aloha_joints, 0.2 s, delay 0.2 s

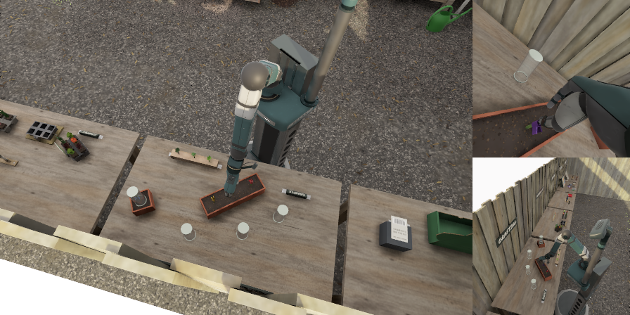R joints -27 41 125 -23 0, 487 232 140, 0 0 -100, 89 45 0, 12, tips 15 28 125, 15 66 126, 6 44 74. Torso joints 818. Base. Camera 783 569 1376, -31 -33 -89, -76 65 2
[-0.467, 0.713, 2.185, -0.404, 0.000, 0.12, 0.015, 0.028, 0.125, 0.015, 0.066, 0.126, 0.006, 0.044, 0.074, 0.818, 0.000, 0.000, 0.000]

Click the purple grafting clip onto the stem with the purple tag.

[-0.468, 0.701, 2.226, -0.432, 0.001, 0.01, 0.015, 0.035, 0.125, 0.016, 0.057, 0.126, 0.006, 0.044, 0.073, 0.818, 0.000, 0.000, 0.000]
